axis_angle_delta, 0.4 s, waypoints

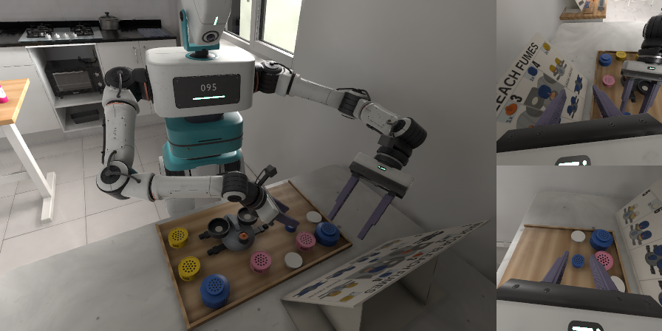R 437 182 69, -4 72 -69, 100 5 0, 53. L 606 225 209, 30 -65 -69, -91 -42 0, 66. Base. Camera 898 -150 673, -74 29 -60, 33 94 5

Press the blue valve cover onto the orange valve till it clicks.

right position: 0.1 0.3 -0.7; rotation: 0.10 -0.54 -0.83 0.2
left position: 0.0 -0.1 0.0
base: 0.0 0.0 0.0
